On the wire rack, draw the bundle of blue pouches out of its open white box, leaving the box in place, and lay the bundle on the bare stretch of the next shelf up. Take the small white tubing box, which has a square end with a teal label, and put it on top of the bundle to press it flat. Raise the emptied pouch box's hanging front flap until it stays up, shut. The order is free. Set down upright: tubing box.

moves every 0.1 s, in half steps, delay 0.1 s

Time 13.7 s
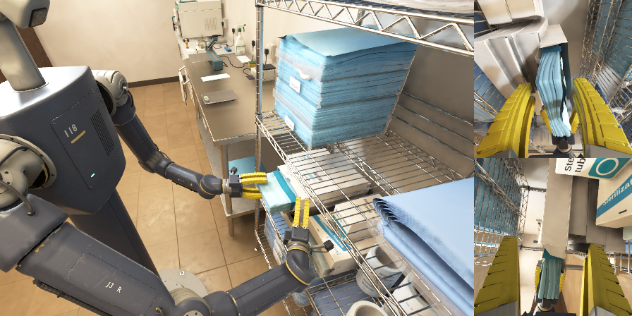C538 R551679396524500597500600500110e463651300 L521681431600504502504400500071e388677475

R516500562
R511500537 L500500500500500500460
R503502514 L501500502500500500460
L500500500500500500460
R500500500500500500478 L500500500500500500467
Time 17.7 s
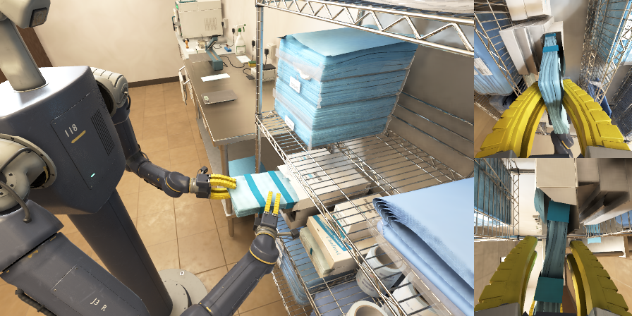C538 R525678405524506597487599497050e453656287 L489675422599514501514401503022e364674475

R500500500500500500460
R500500500500500500464
hold
hold
hold
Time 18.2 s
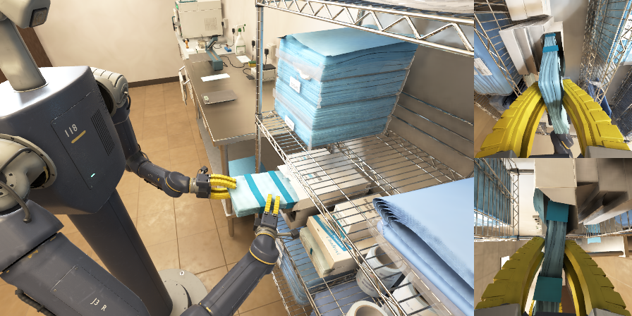C538 R526678405524507597487599496029e453656287 L489675422599514501514401503022e364674475

hold
L499500498e513498516
Le534492541
Le552486558
Le560484563
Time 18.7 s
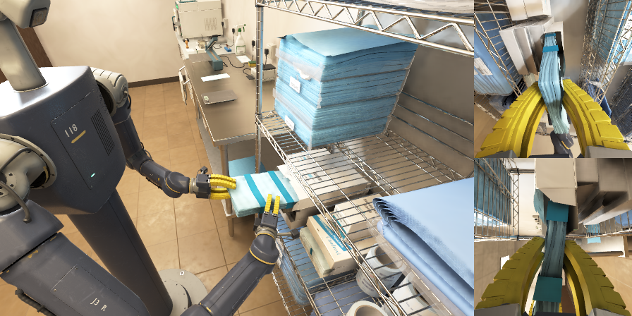C538 R526678405524507597487599496029e453656287 L489675422599514502514401503021e367673479

Le562482559
Le564480554
Le565478549
R492496498501500497500 L492498498501502497500e551482538
R470492491502500495500 L470498491502502495500e511490519
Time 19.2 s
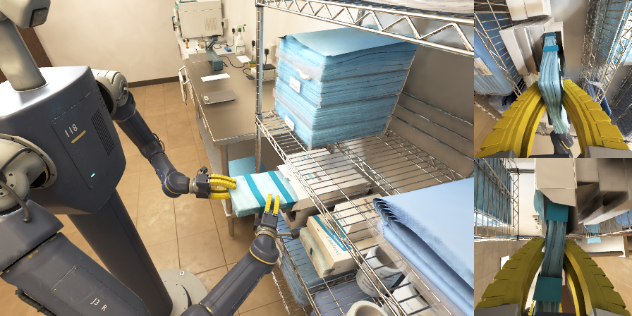C538 R525678405524507597487599496029e453656287 L489675422599514502514401503021e383669493

R444488485502500492500 L445496482503502494500e470498500
R421486477503498489500 L420498475504502491500e447502490
R410484474505500488500 L409498472505502488500e440500490
R405484472505502488500 L408498473505504488500e443494497
R409478475505506488500 L415492483505508488500e454484516
